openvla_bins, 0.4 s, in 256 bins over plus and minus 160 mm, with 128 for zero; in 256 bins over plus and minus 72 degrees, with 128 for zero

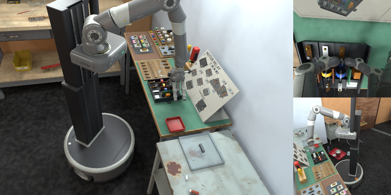R 190 -66 1527, -9 69 72, 26 71 -65, 13, tips 0 -20 158, 30 125 157, 0 17 160, -30 122 160. Base. Camera 1081, 9 -69 -72

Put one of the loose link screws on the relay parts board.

128 128 128 128 128 128 3 128 133 128 128 128 128 128 123 128 128 127 129 128 128 128
